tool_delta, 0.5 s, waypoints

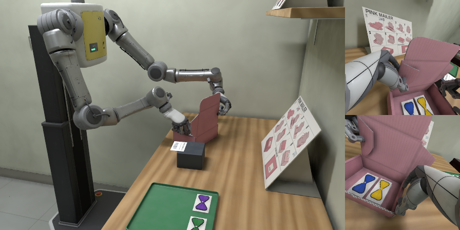R 46 561 1244, 16 96 21, 78 1 -63, 20, tips 15 23 119, 18 72 120, 7 47 78, -10 44 70. L 224 496 1333, -49 64 -59, -77 0 64, 0, tips 18 -39 122, 20 -59 121, 7 -49 68, -11 -46 60. Base. Camera 1430, 0 35 94, 100 1 0

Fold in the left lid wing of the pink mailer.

R494502515499498500503t500499503i498507503m500500499r500501498 L481497478500502500510t499509500i499490501m500500502r500501504 B501500500
